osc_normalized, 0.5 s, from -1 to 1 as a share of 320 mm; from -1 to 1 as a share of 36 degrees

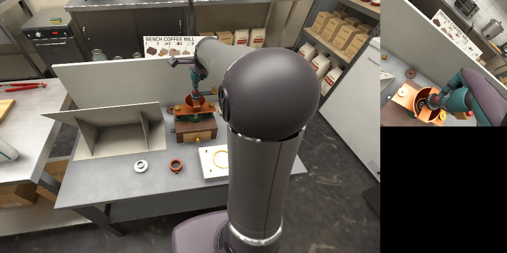R 600 29 1028, 1 0 -100, 100 -1 1, 0, tips 14 42 124, 16 52 126, 6 43 70, -10 41 62, -21 40 56. Base. Head -9 50. Camera 16 142 1484, 64 -10 -77, -15 -99 0

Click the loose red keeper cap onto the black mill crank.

[-0.003, -0.001, 0.026, 0.003, 0.015, 0.001, 1.00, -0.001, -0.021, 0.002, -0.001, 0.019, 0.001, 0.000, 0.000, 0.002, 0.000, 0.000, 0.002, -0.001, 0.000, 0.003, 0.000, 0.000, 0.000, 0.000, 0.000]
